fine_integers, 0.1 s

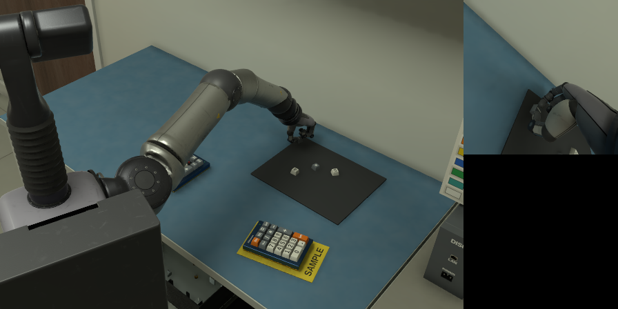R 341 -716 824, 0 0 -100, 7 -100 0, 5, tips 15 26 90, 15 50 92, 6 37 57, -8 35 52. Base. Camera -682 65 1787, 68 -38 -62, -48 -88 1
34140,-71628,82412,-31381,-1178,-10,533,1457,2563,9001,1504,5029,9158,555,3683,5742,-842,3453,5167,0,0,0

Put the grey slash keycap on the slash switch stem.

34953,-68207,84486,-31377,919,-1,166,1459,2735,8890,1521,4821,9035,552,3678,5812,-840,3406,5193,4,-1,2
